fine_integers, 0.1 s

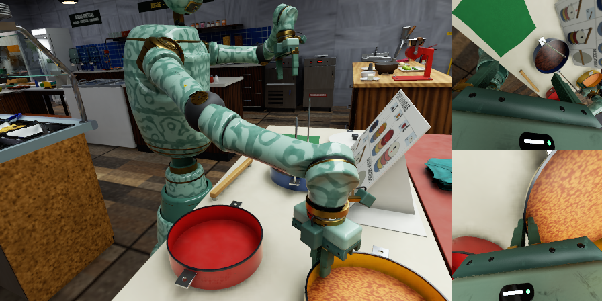R 483 -625 38, 0 1 -100, 66 -75 0, 7. L 457 43 321, 4 -21 -98, 41 -89 21, 110. Base. Camera 389 -1020 446, -17 91 -38, 99 15 -7
48350,-62522,3826,-29362,-11015,-27,734,45668,4322,32053,28568,6148,-125,11000,0,0,0

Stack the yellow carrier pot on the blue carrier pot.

48358,-62520,3841,-29370,-11018,-33,14,45667,4325,32054,28568,6148,-124,11000,24,9,0
